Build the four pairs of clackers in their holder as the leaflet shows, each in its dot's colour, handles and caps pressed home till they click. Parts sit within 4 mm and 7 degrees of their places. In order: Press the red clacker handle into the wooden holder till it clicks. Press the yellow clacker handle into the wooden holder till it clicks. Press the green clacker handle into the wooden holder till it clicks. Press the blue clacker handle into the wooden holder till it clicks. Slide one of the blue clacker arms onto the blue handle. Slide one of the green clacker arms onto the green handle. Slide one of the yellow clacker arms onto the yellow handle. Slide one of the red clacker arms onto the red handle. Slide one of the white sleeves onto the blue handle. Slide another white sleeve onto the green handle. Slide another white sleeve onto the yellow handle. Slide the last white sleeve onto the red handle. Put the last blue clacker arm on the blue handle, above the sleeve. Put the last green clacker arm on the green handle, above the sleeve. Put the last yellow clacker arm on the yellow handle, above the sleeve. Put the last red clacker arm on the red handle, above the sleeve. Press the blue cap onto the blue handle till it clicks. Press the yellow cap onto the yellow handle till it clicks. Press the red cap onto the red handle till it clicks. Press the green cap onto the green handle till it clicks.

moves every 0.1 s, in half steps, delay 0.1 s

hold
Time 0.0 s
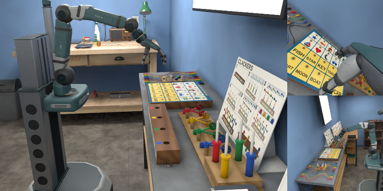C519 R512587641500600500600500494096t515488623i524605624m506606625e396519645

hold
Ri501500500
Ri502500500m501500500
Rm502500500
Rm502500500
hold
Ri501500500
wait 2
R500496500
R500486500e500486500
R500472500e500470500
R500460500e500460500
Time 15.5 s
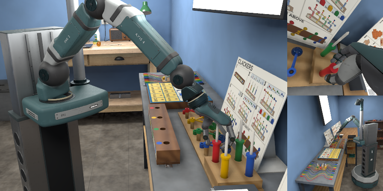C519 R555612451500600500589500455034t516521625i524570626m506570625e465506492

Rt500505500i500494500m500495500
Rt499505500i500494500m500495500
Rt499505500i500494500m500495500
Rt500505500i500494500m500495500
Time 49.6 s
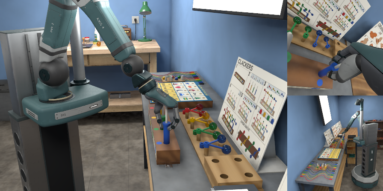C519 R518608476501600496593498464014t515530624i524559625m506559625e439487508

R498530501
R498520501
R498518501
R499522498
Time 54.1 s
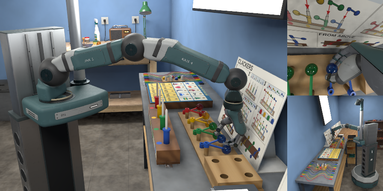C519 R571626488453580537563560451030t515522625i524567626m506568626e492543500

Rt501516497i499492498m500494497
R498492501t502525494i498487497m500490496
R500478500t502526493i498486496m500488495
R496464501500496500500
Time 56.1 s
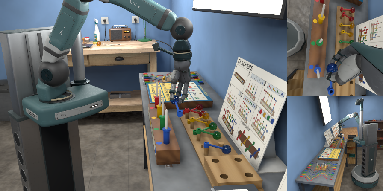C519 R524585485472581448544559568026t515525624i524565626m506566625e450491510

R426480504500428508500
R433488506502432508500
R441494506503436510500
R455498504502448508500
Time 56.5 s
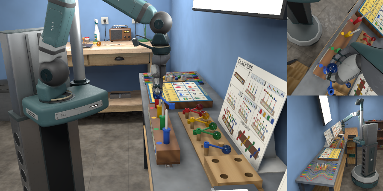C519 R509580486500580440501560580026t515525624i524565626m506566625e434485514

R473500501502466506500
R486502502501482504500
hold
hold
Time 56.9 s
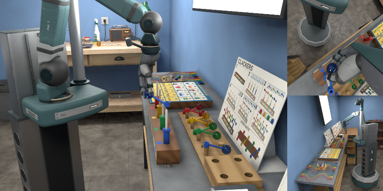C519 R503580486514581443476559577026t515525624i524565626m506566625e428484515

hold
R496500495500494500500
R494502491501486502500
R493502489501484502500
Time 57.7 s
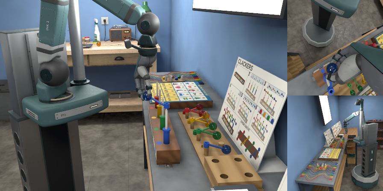C519 R501581484521581446465558574026t515525624i524565626m506566625e427483515

R495502491500486500500
R496506495501490502500
R498510499
R500512500500500500500
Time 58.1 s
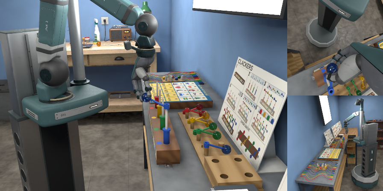C519 R501582482526582449457557570026t515525624i524565626m506566625e427483515

R500514500
R498516501
R500518500
R500518500
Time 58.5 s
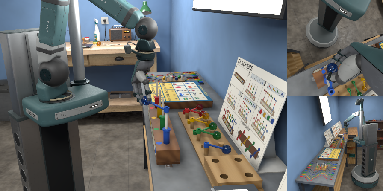C519 R501585482526582449457557570026t515525624i524565626m506566625e428484514

R500514500
R500508500
hold
hold
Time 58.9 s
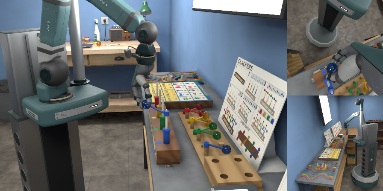C519 R501588482526582449457557570026t515525624i524565626m506566625e430484514

hold
R500512500
R500524500
R500538500
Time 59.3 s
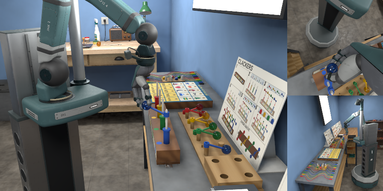C519 R501590482526582449457557570026t515525624i524565626m506566625e430484514

R500544500
R498546501
R498542501
R499528502499504498500
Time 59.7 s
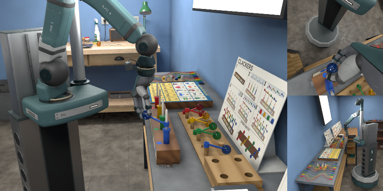C519 R501599482526582449457557570026t515525624i524565626m506566625e435485512

R498516507499510496500
R504508515498522494500
R510504522498532492500t502529491i498484495m500489496
R512502520499530496500
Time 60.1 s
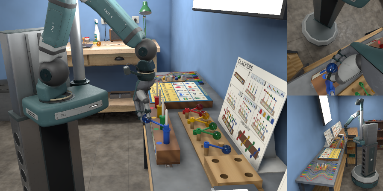C519 R501602484523580445468560574026t516525624i524565626m506565625e437486512

R508500514499522498500
R504500507500512500500
hold
hold
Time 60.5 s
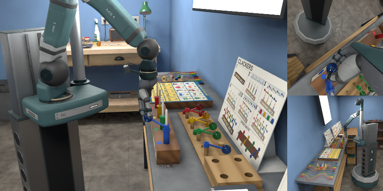C519 R502602487516580442479560577026t516525624i525565626m506566625e438486513

R500500500500500500500t501522494i498488496m500491497
Rt500508498i499496499m500497499
Rt500499500i500501500m500501500
Rt500497500i500503500m500503500
Rt500495500i500505500m500505500
Rt500485499i500518499m500517499
Rt499483500i499519500m500519500
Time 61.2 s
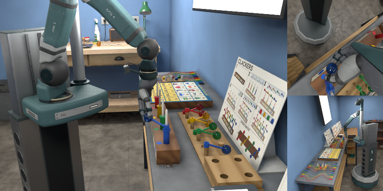C519 R502602487516580442479560577035t516520625i525570626m506570625e438486513

Rt499488500i499514500m500514500
Rt499496500
hold
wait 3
R498490507500498500500
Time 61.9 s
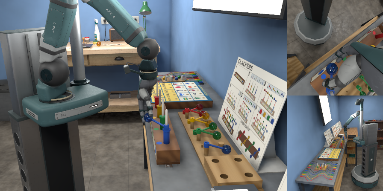C519 R502602487516580442479560577065t515507624i524587626m506587625e438486513

R496478516
R498466530500504500500
R508460543501514502500
R528460557501536502500
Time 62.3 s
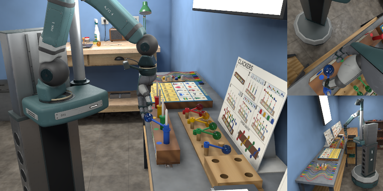C519 R502598490516580442480560577065t515507624i524587626m506587625e434485514

R546464562501556502500
R558474559501568502500
R563486549500572500500
R566496538500574500500
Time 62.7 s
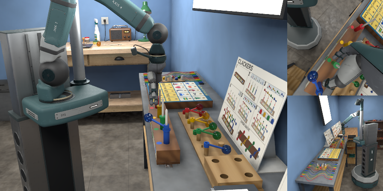C519 R509590503493580440508560579065t515507624i524587626m506587625e439486517

R570504529499576498500
R572512522499576498500
R573518515499574498500
R575522510499574498500
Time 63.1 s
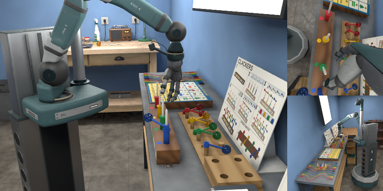C519 R523591510463580452548561563065t515507624i524587626m506587625e452492518

R576526506499574498500
R577532502499574498500
R578536497499574498500
R579538495499574496500
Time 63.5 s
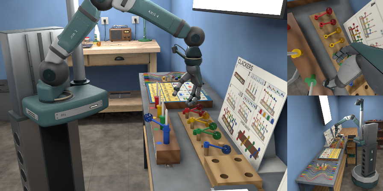C519 R538596513443579478574561529065t515507624i524587626m506587625e467501517

R577540493499574496500
R577540493499574498500
R577542493499574498500
R573542493499570498500
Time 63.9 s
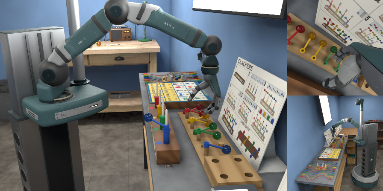C519 R555604514441580511579560486065t515507624i524587626m506587625e479514515

R563536495500562500500
R546526496500546500500
R529516498499528498500
R512508499499512498500
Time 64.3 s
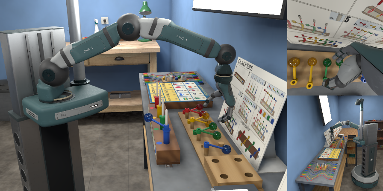C519 R568611514450579535564561454065t515507624i524587626m506587625e488528513

R504502499
hold
R500500500500500500500
Rt500506500i500497499m500495500
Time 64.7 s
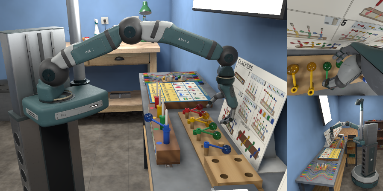C519 R570612514453580538562560450065t515507624i524587626m506587625e489529513

R498508501
R498518499t500506500i500496500m500495500
R498532499t500505500i500495500m500495500
R499542498t500504500i500495500m500495500
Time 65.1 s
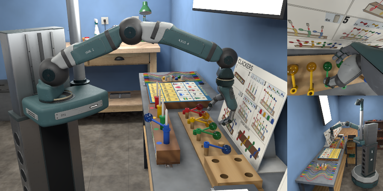C519 R570614514453580538562560450055t515513624i524583625m506582625e489530513

R498548501t500504500i500495500m500495500
R495548504t500503500i500495500m500495500
R493536506t500504500i500495500m500495500
R493522504i500495500m500495500
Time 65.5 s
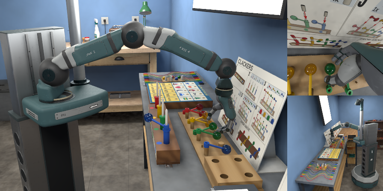C519 R569624515453580538562561450044t515517624i524577625m506575625e491533513

R494510502t500504500i500495500m500495500
Rt500504500i500496500m500495500
R500500500t500504500i500496500m500495500
Rt500504500i500496500m500495500
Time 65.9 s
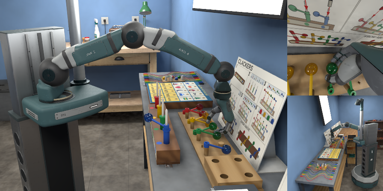C519 R568626515453580538562560450034t515521624i524571625m506569625e491533513

Rt500504500i500496500m500495500
Rt500499500i500496500m501500500
Rt500505499i500498500m500497499
Rt501516496i499494498m500492497
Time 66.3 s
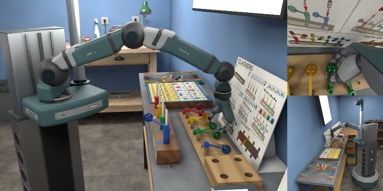C519 R569626515453580538562560450030t515522625i524568626m506567626e491534513

Rt502527492i499490497m499487495
R500498500i499488496
R501488502t502518495i499491498m500490496
R498476501m500490496
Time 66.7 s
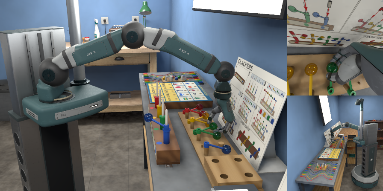C519 R569626515453580538562560450026t515526624i524567625m506566625e491534513

R496462499500494500500
R491454498500486500500
R477448500500470500500
R460444498499450498500
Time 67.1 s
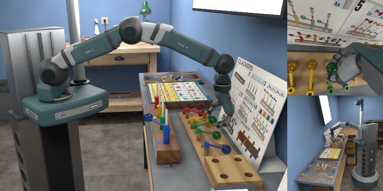C519 R567618515450580534566560455027t515525624i524568625m506566625e489530513

R447442496499438498500
R439442496500432500500t502521494i498489497m500489496
R435444497500430500500t503524492i498488496m500488495
R431446498500430500500t503526491i498486496m500486494
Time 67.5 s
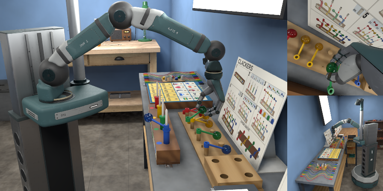C519 R555606513442581508580559489026t515525624i524567625m506566625e481516514

R427446499498430501500
R425448498498430501500
R423450500498430501500
R423454500498430501500
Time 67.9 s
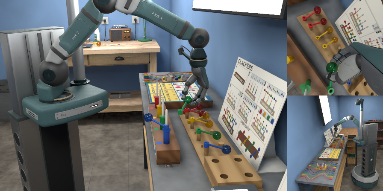C519 R540595512446581477576558530026t516526624i524567625m507566625e468502516

R424458502498430501500
R424462502499430502500
R424466502499430504500
R426470504499430504500
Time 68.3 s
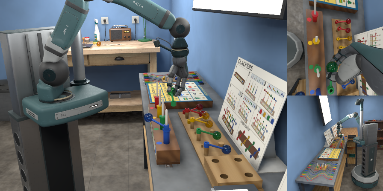C519 R524586511465581453551559563025t516526624i524567625m507565625e452491518

R431476506499430504500
R434480508499430504500
R438486507499430504500
R442490508500432506500
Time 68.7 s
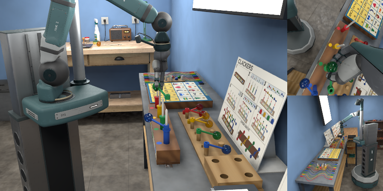C519 R511581512493580440512560579025t516526624i524568625m507565625e436485519

R450494507500438506500
R458496507500444506500
R471498506501460504500t502522493i498487496m499489496
R482500503501476504500t502520495i498489497m499491497
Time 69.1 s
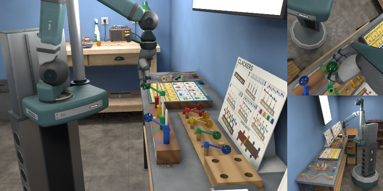C519 R501580513516580442475560576025t516526624i524568625m507565625e425483520

R492502502501488502500t501517495i498490497m499492497
R500500500
hold
hold
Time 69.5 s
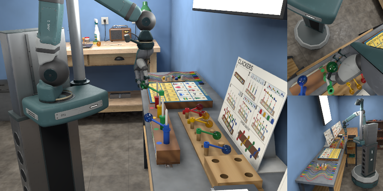C519 R500580514520580444469559574026t516526624i524568625m506565625e422483520

R496500495501494502500
R495502491501484502500
R495502489501480502500
R494502487500482500500
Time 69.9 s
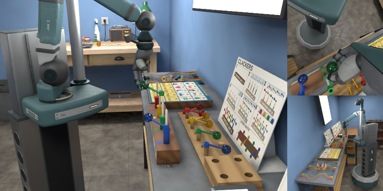C519 R500581512524581446463559572026t516526624i524568625m506565625e422483519

R494500487500482500500
R497500488501482502500
R497502488501482502500
R499502488501482502500
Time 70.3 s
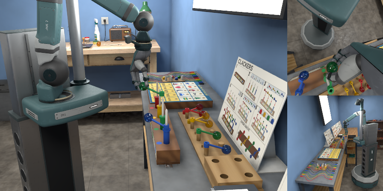C519 R499581510530581450453558566026t516526624i524568625m506565625e421482519

R497500488501482502500
R497502488500482500500
R499502488500482500500
R499502488501482502500
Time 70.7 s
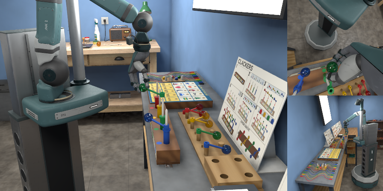C519 R499582507536582455444557560026t516526624i524568625m506565625e420482519

R499500488501482502500
R499502488501484502500
R500506492500490500500
R501510498
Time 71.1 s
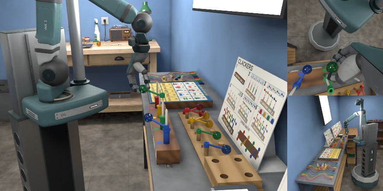C519 R499582505540583461436556553026t516526624i524568625m506565625e420482519

R501512502
R498512501
R500516500
R500518500
